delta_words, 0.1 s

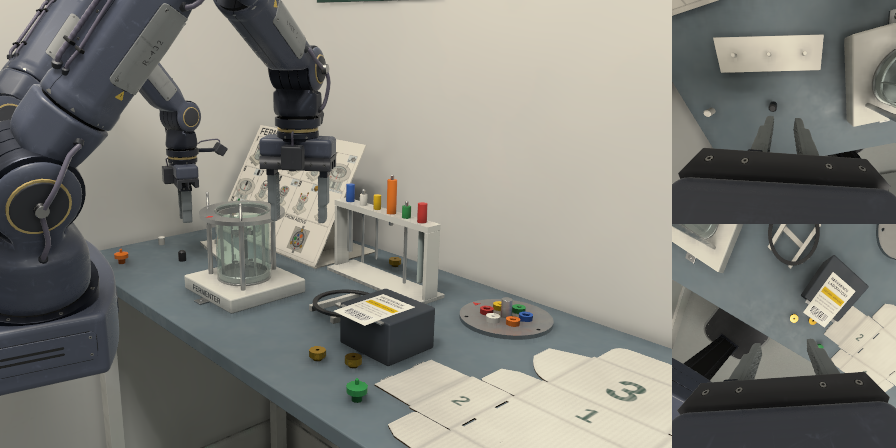R -57 288 1073, 0 100 0, 98 0 -19, 65. L -336 416 1533, 0 100 0, 37 0 -93, 28. Base. Camera 1290, 0 27 96, 100 0 0

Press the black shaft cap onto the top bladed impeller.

R right 0 L left 15 down 28 away 16 tipaway 0
